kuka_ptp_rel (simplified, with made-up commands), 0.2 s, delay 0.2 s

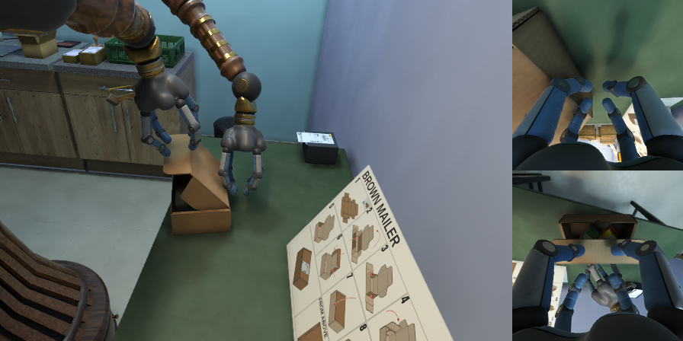R joints 29 98 -105 121 73 -73 49, 602 -22 1021, 26 1 -97, 66 73 18, 72, tips 0 -46 179, 46 0 179, 0 46 179, -46 0 179. L joints 15 92 -129 70 -42 41 61, 767 -28 868, -6 -42 -90, 83 49 -29, 35, tips 0 26 179, 27 0 179, 1 -28 180, -27 0 179. Torso joints 391. Base. Camera 667 -807 1453, 15 82 -55, 99 -13 6

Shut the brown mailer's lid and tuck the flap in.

R: PTP_REL {A1 -0.51, A2 -1.37, A3 -2.51, A4 1.13, A5 -5.30, A6 0.55, A7 3.28}
R: GRIP(72.2)
L: PTP_REL {A1 0.03, A2 -0.13, A3 -0.08, A4 0.06, A5 -0.09, A6 -0.17, A7 0.00}
L: GRIP(34.0)
L: SET_middle({middle_x -0.8, middle_y 0.6, middle_z -1.2})
SET_torso({t1 2.2})
